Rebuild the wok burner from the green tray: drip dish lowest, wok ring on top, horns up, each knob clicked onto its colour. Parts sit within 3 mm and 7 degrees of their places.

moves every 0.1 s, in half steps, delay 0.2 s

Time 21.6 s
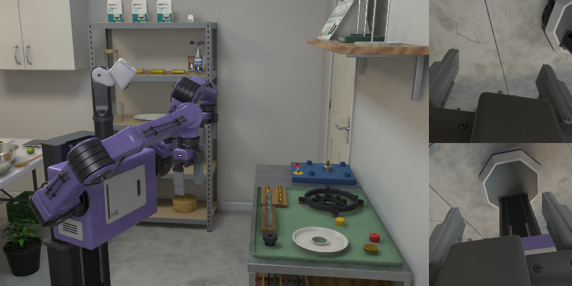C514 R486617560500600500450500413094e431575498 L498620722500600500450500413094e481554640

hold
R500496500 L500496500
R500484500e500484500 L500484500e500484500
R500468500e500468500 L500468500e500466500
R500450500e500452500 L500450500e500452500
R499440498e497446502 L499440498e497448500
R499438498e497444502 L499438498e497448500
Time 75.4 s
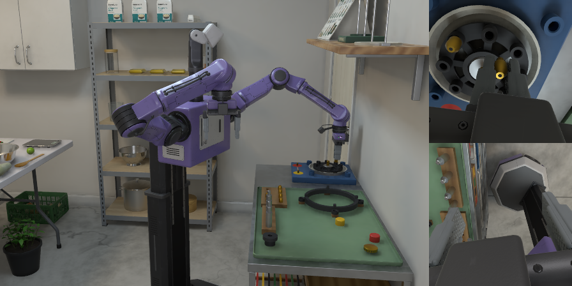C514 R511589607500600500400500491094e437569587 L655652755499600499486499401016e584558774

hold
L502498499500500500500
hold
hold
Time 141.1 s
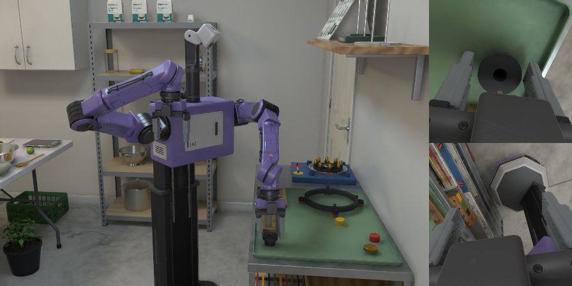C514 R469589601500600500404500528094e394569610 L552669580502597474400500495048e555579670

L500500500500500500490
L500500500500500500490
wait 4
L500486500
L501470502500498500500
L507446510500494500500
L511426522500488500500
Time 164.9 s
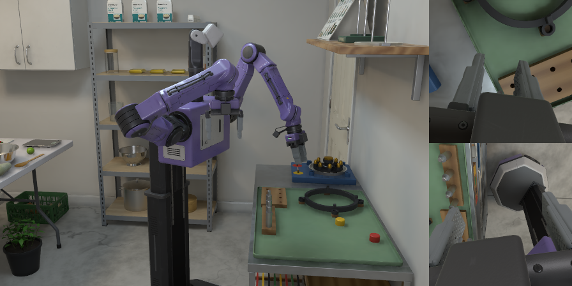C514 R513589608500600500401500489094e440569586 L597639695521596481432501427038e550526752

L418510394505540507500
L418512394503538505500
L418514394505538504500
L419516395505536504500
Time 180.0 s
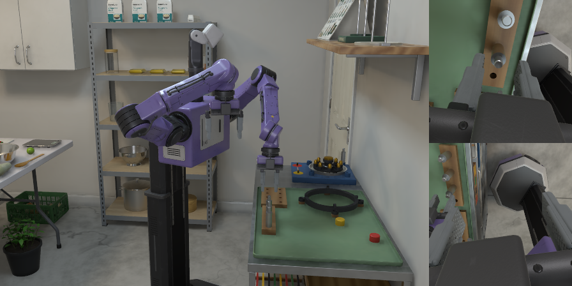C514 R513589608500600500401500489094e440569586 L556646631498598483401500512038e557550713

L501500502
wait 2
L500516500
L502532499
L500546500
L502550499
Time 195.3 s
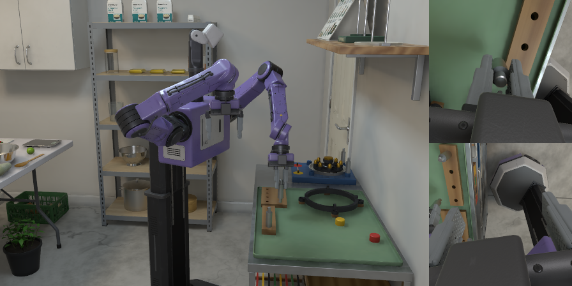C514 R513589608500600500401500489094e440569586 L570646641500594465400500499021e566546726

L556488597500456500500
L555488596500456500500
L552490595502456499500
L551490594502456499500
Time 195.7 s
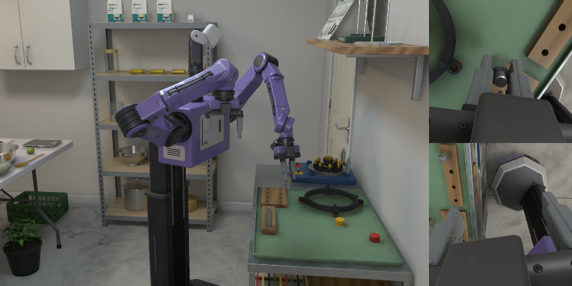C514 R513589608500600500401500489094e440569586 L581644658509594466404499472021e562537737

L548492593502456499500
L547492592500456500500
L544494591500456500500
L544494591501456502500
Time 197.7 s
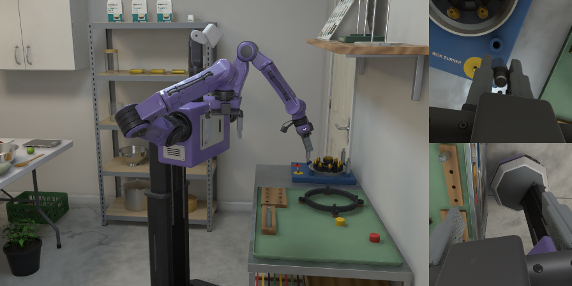C514 R513589608500600500401500489094e440569586 L618637744534594502508499400021e544524757

L533498621503458500500
L532518619502460499500
L530538613502462499500
L524546598502468499500
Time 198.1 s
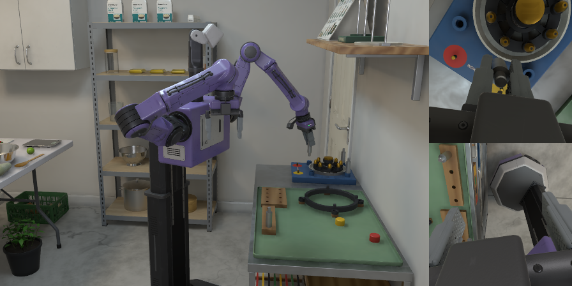C514 R513589608500600500401500489094e440569586 L624636765532594511534499406021e547525761

L520544577502474499500
L512532552500484500500
L507520534500490500500
L503510518
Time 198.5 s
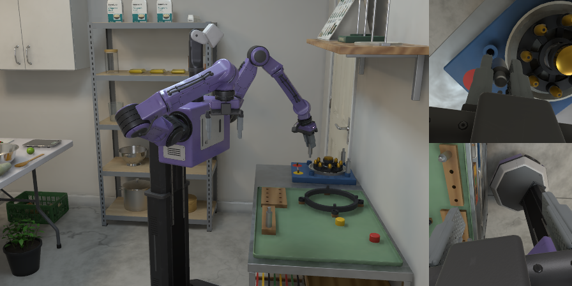C514 R513589608500600500401500489094e440569586 L629644781529594517552499415021e556529763

hold
hold
hold
hold
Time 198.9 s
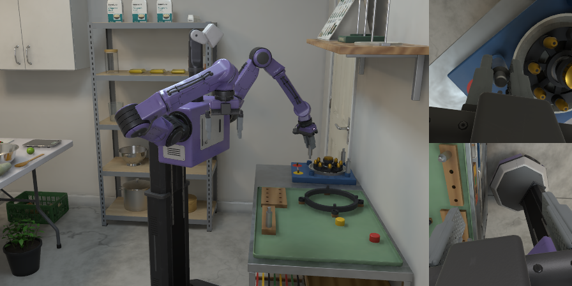C514 R513589608500600500401500489094e440569586 L629646785529594518555499416021e559531764

hold
hold
L499498498
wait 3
L497508500
L496518501
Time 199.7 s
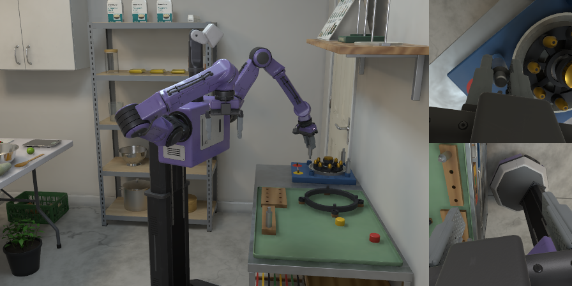C514 R513589608500600500401500489094e440569586 L629646784529594518554499416021e559531764

L496526501
L498526501
L500524500
L500522500
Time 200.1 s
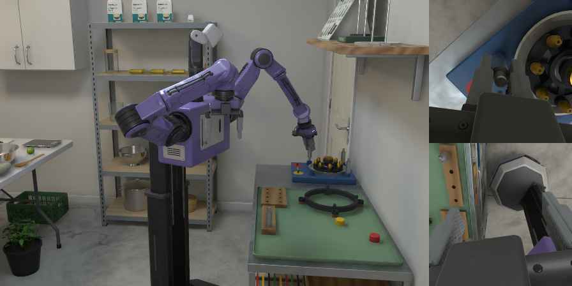C514 R513589608500600500401500489094e440569586 L629649784529594518555499416021e561532764

L500518500
L497514500
hold
hold
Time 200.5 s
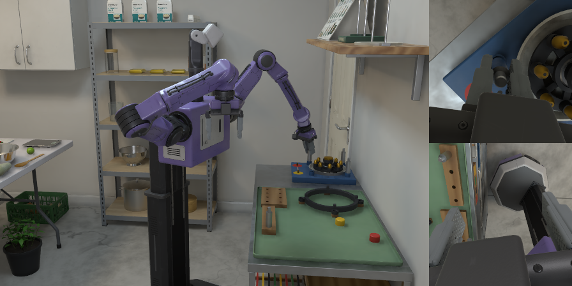C514 R513589608500600500401500489094e440569586 L629653785529594518554500416021e564534763

L500500500
hold
hold
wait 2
L501502502
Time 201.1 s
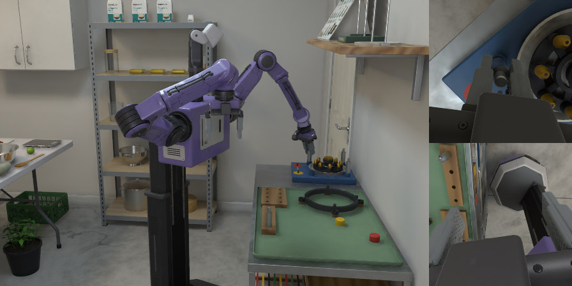C514 R513589608500600500401500489094e440569586 L629654784529594518554499416021e564534763

hold
hold
L500502500500500500513
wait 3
L500494500
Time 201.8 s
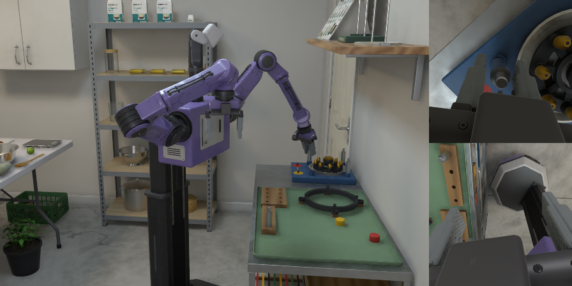C514 R513589608500600500401500489094e440569586 L629654785529594518554499416034e565534763

L500484500
L501472502
L498462501
L498456501
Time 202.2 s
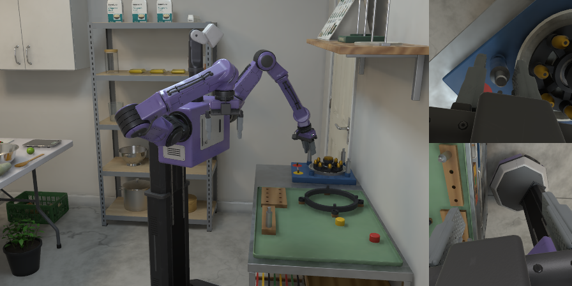C514 R513589608500600500401500489094e440569586 L629652784529594518554499416034e564534763

L500452500
L500462500
L500476500
L500492500
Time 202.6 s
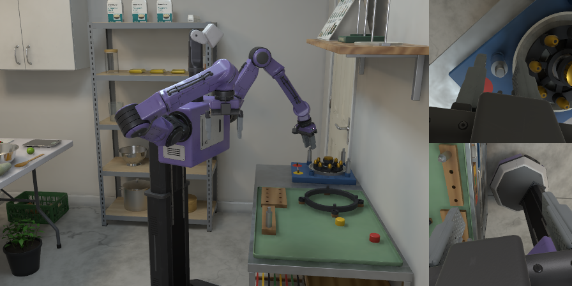C514 R513589608500600500401500489094e440569586 L629644785529594518554499416034e559530764

hold
hold
L495488472502508499500
L489476442502518499504
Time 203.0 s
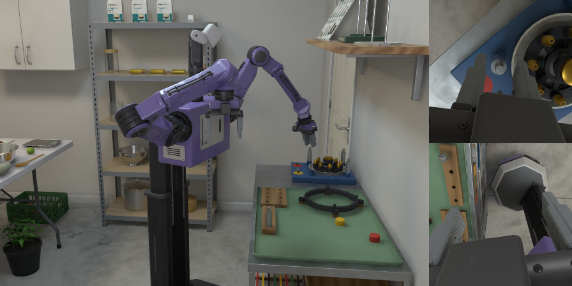C514 R513589608500600500401500489094e440569586 L629643785529594518554499416034e557529764

L479474407502530499500
L473480385500536500500e458480478
L468486374500540500500e460484477
L468488374499542498500e463486479
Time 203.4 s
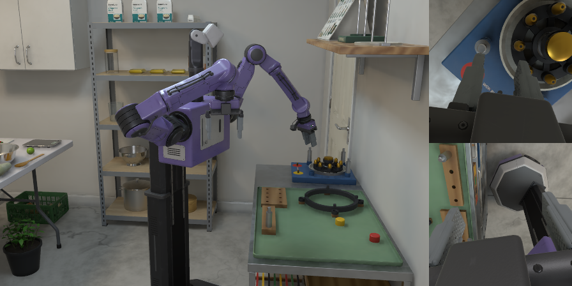C514 R513589608500600500401500489094e440569586 L626639773531594515544500410038e552527761

L468492378499544498500e469488483
L468492381499544498500e475490488
L467492384500544500500
L468492388500544500500
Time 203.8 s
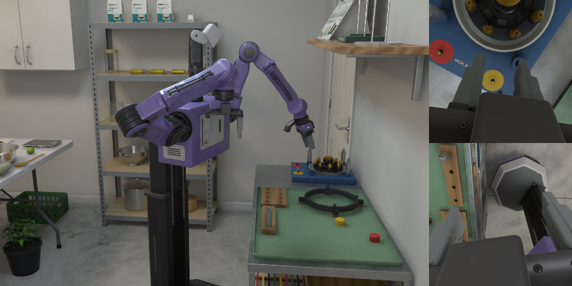C514 R513589608500600500401500489094e440569586 L620637751535593507519500402038e546524756

L467494394499546498500
L468496395497546500500
L468496398497544500500
L467498401497544500500
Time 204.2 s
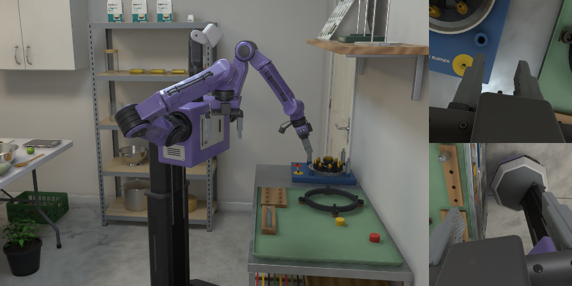C514 R513589608500600500401500489094e440569586 L614636731537593497491501400038e542523754

L466498402499544498500
L466498402499546498500
L467498404499546498500
L466498406497544500500
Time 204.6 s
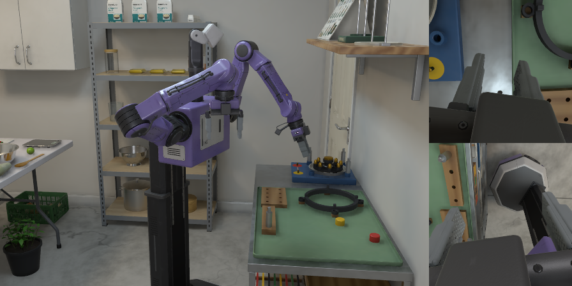C514 R513589608500600500401500489094e440569586 L608636713535593487465500406038e542523753

L465500408497544500500
L463500409497544500500
L462502407497544500500
L460502408497544500500
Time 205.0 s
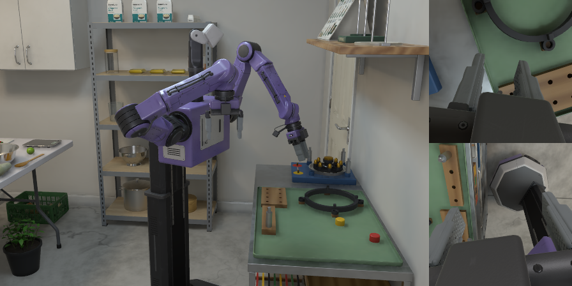C514 R513589608500600500401500489094e440569586 L603635699531592479443500418038e545524752

L461504410499544498500e542520490
L461504410499544498500e544524489
L458504409497544500500e545526483
L458504409498544501500
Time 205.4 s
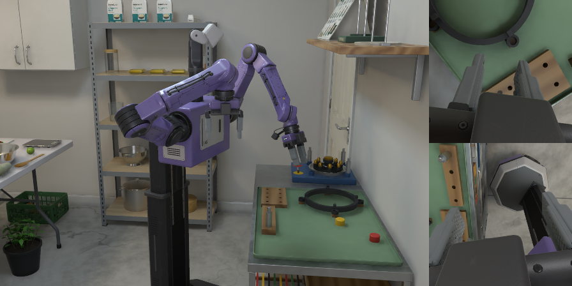C514 R513589608500600500401500489094e440569586 L595636680524592469421501439038e550527750

L456504409498544501500
L456506409497544500500
L453508408497544500500
L452508407497544500500
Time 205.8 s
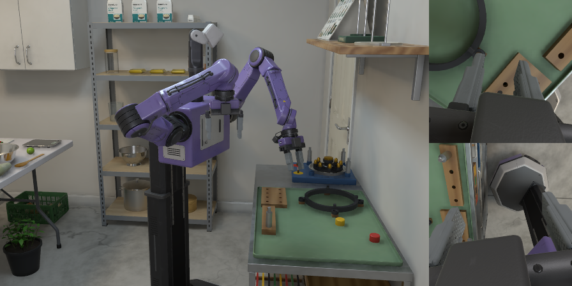C514 R513589608500600500401500489094e440569586 L587637664515592464407500463038e558532746

L451510405497544500500
L449510404497544500500
L446512401498544501500
L442514399498544501500
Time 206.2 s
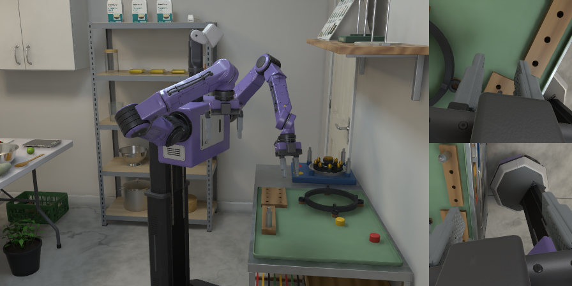C514 R513589608500600500401500489094e440569586 L578639647505592460401500490038e565539738

L439516396497542502500
L437516393496542501500
L434518392497542500500
L435518394497540500500
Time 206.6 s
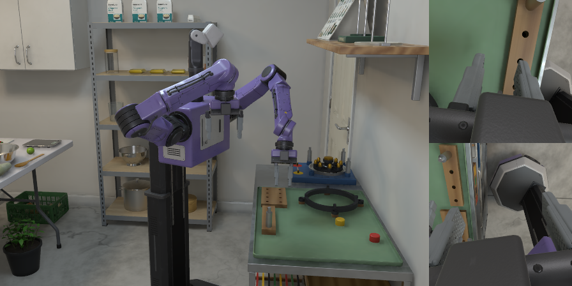C514 R513589608500600500401500489094e440569586 L568641628493591460401500517038e570550726

L442518406497532500500e482580425
L450514422498524501500
L465510446498516501500
L479506466497510500500
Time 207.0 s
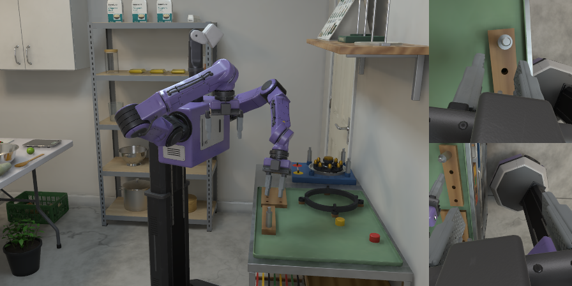C514 R513589608500600500401500489094e440569586 L556644610484591462408500539038e568564712

L489504484
L495502493
L500500500500500500500
hold
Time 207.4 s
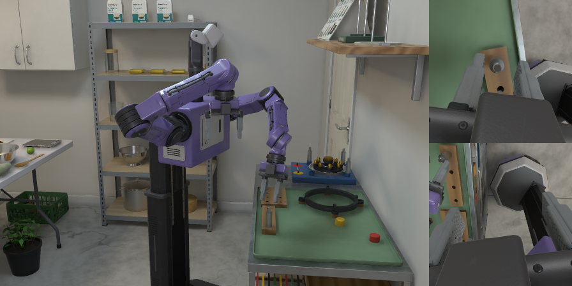C514 R513589608500600500401500489094e440569586 L552645604481591462411500545038e565571705

hold
L502514499
L502532496
L502546496
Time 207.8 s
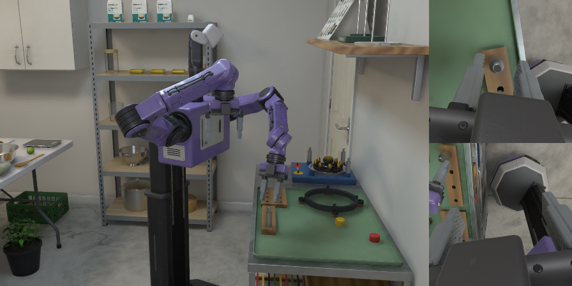C514 R513589608500600500401500489094e440569586 L552645604481591462411500545038e565571705

L502552499
L500554500
L500552503
L500536500
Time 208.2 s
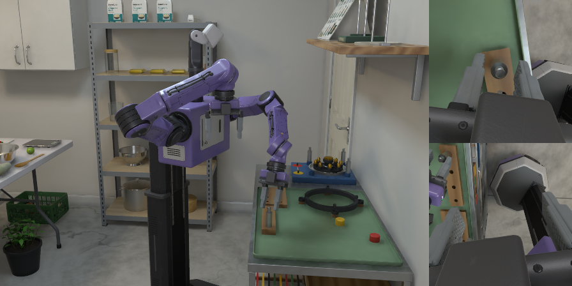C514 R513589608500600500401500489094e440569586 L553654603481591462411500545038e564575704

hold
hold
hold
L498500501500500500462
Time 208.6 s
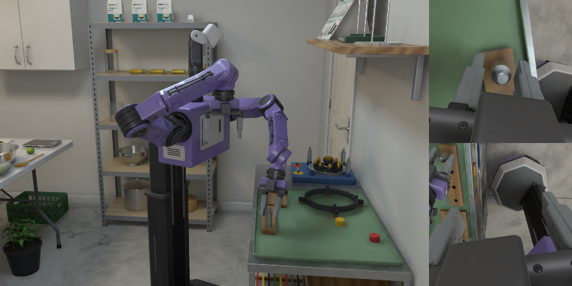C514 R513589608500600500401500489094e440569586 L553660603481591462411500545038e564579703

hold
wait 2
L500498500
L500490500
L500478500
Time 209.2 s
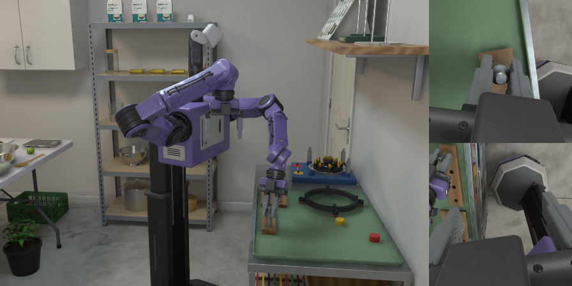C514 R513589608500600500401500489094e440569586 L553660603481591462411500545021e564579703

L501466502
L503456505
L514454524500492500500
L529456548500484500500
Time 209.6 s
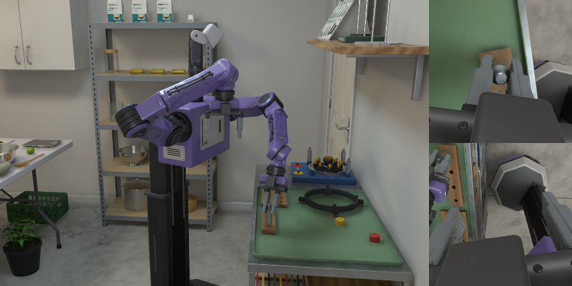C514 R513589608500600500401500489094e440569586 L553656604481591462411500545021e564577703

L545464578500474500500e534424566
L557470599501466502500
L564474612501460502500
L565476613501458502500
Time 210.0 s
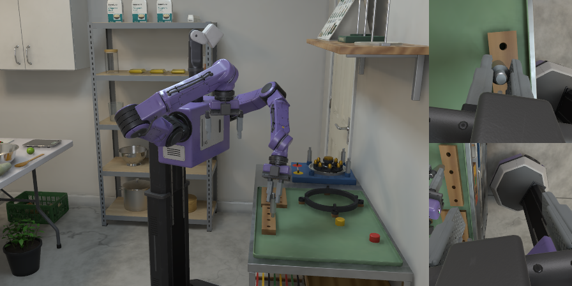C514 R513589607500600500401500489094e440569586 L559648613486590460406501535021e568567710

L563480610500456500500
L560482607502456499500
L559486605503456500500
L557486602503456500500
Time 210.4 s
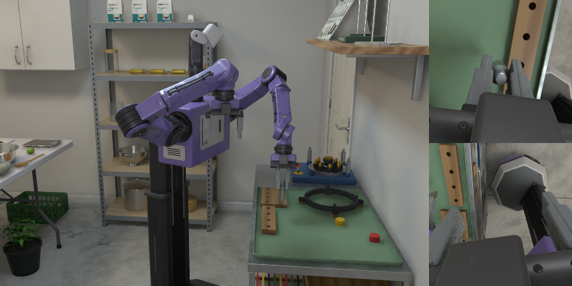C514 R513589608500600500401500489094e440569586 L570644632496590457400500509021e570551725

L556490600501454502500
L554490599500454500500
L553492597500454500500
L552492595502456499500
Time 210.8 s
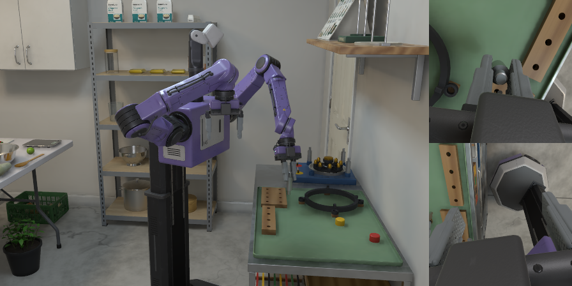C514 R513589608500600500401500489094e440569586 L580642651507590458402499481021e564539736

L551494596502456499500
L549496595502456499500
L549496595500456500500
L549498598500454500500
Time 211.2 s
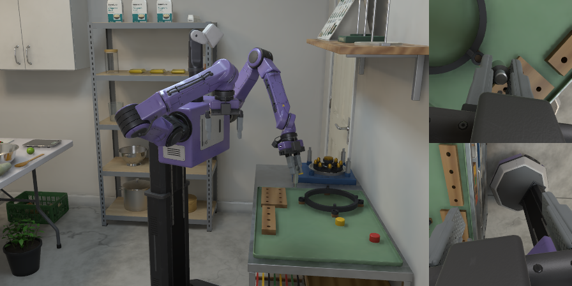C514 R513589608500600500401500489094e440569586 L589641668519590462411500455021e557532742

L547498599500454500500
L548500600502456499500
L548502600503456500500
L549504605503456500500
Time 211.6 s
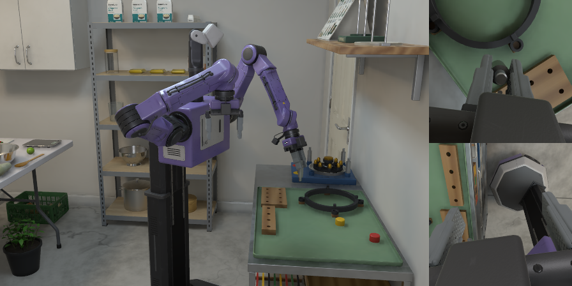C514 R513589608500600500401500489094e440569586 L598640685529590468427499432021e550527746

L549506608502456499500
L551506611502456499500
L552508615500456500500
L552510620500456500500
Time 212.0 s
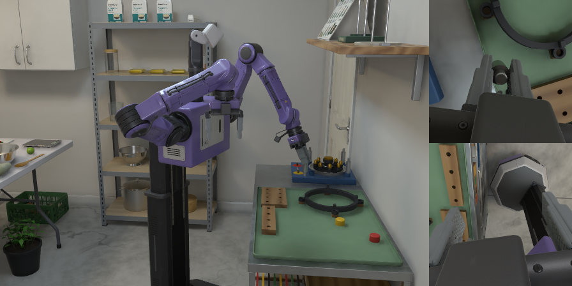C514 R513589608500600500401500489094e440569586 L607641704536591477448500415021e546525748

L551514621500458500500
L548514620502460499500
L543514607502468499500
L535512588502474499500
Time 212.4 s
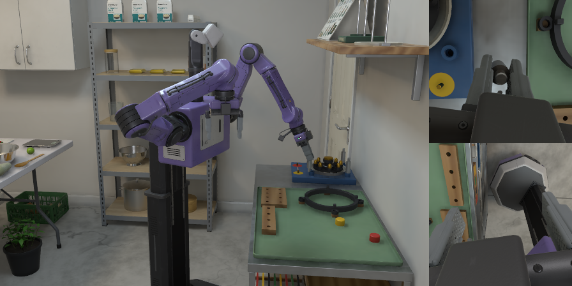C514 R513589608500600500401500489094e440569586 L616643725540591487472499404021e548526751

L525510563503484500500
L516506540503490500500
L508502521
L503500508500498500500
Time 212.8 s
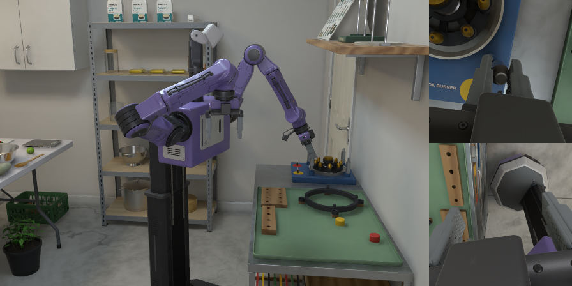C514 R513589608500600500401500489094e440569586 L622645740542591494487500401021e552527754

hold
hold
L500508500
L500516500
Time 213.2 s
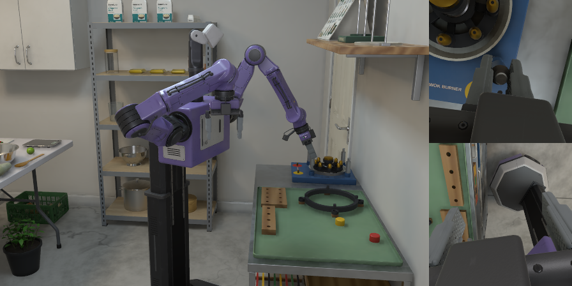C514 R513589608500600500401500489094e440569586 L623646742542591495488500401021e552527755

L500522500
L500524500
L500524500
L498522501
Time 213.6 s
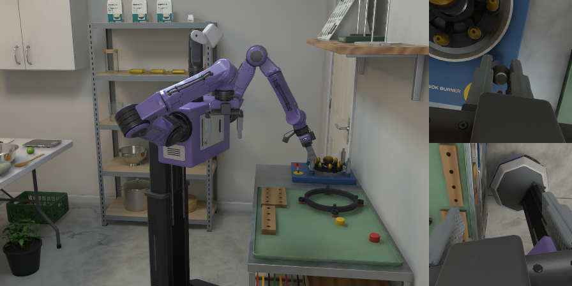C514 R513589608500600500401500489094e440569586 L623648742542591495488500401021e554528753

L498518501
L500514500
L500508500
hold
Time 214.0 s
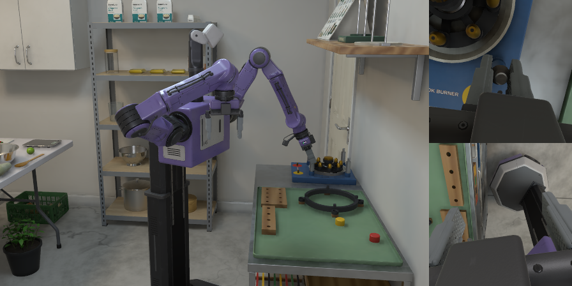C514 R513589608500600500401500489094e440569586 L623652742542591495488500401021e557530751

hold
hold
R511504505500498500460 L500500500500500500513
R524512510500496500460 L500498500
R550524519497492500460 L500490500
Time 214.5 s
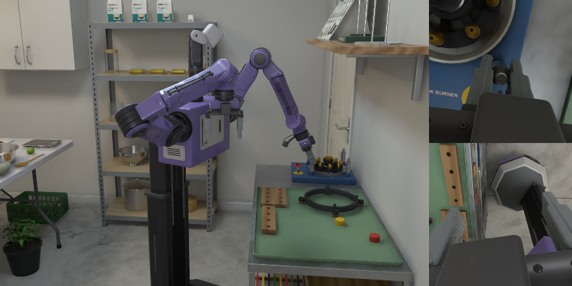C514 R513589608500600500401500489094e440569586 L623653742542591495488500401021e558531751

R572534530494488499478 L500478500
R592546538494484499500 L500468500
R603554543494480499500 L500458500
R606560543495476496500 L500454500
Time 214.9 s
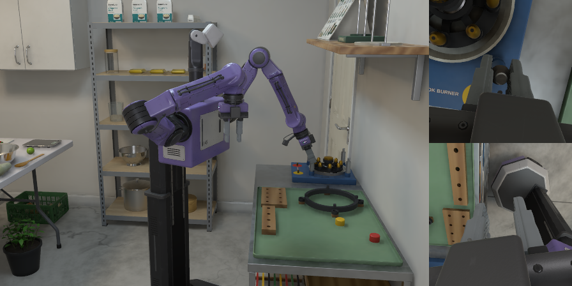C514 R523594611500600498401499483032e446566586 L623651742542591495488500401022e557530751

R608562542494474495500 L500454497e467482530
R608566542494472495500 L506458484500504500500e478488528
R606568543492472496500 L512466465501508502500
R606570543492470496500 L521476439501512504497
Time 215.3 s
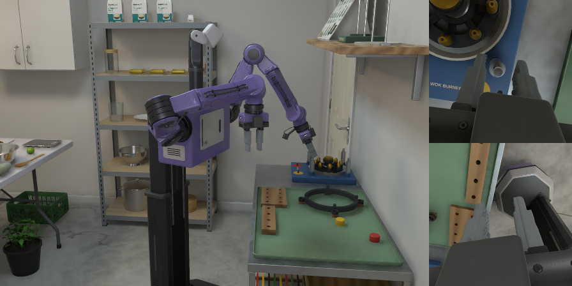C514 R542604619501600494405499469032e463562587 L623643742542591495488500401034e551527756

R605572541491470494500 L524488420500516507500
R605574539493468493500 L527506410501520509500
R602576538493470493500 L528524407501524509500
R601578539493470493500e589538533 L527538410501526509500
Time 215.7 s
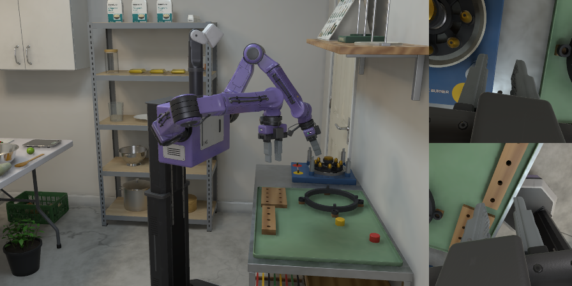C514 R561617626504599489412499453032e482561591 L627639730539592492480500402031e552527757

R601578539491470491500 L527544410501526509500
R598580539494470492500 L527546413503526508500
R597582537494470492500 L526546411503524508500
R596584535494472492500 L524546412503524508500
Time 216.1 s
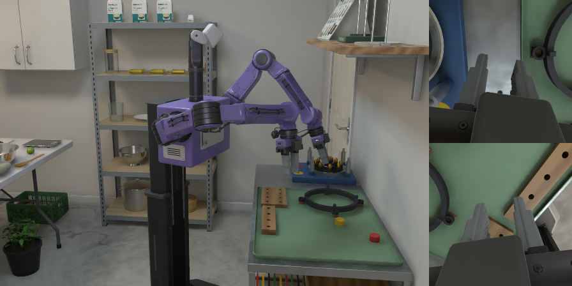C514 R579631633510599486422499437032e499567597 L632645714532594488465500406031e562533753

R594584537494472492500 L525544414502522506500
R592584538494476492500 L524542422502520506500
R589582536495478493500 L521540432501518504500
R577572529495482493500 L517534444501514504500
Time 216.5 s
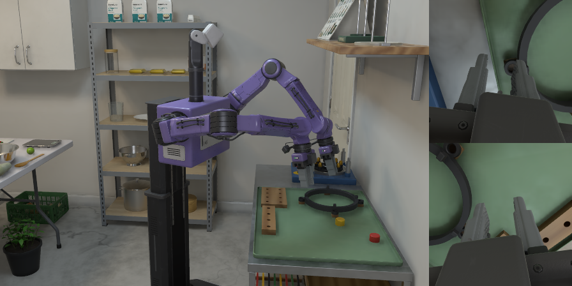C514 R596646640516598486434500425032e513575606 L636654698525596486452500412031e573543746

R562558522497486495500 L513528456501510502500
R543540516498490494500 L510518469
R527526510499494496500 L505510479
R513512505 L502504489
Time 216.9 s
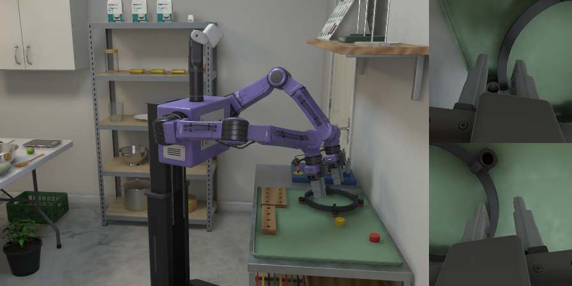C514 R609658645520597485442499418032e523585617 L639660689522597486445500417031e579553741

hold
hold
R500500500
hold
hold
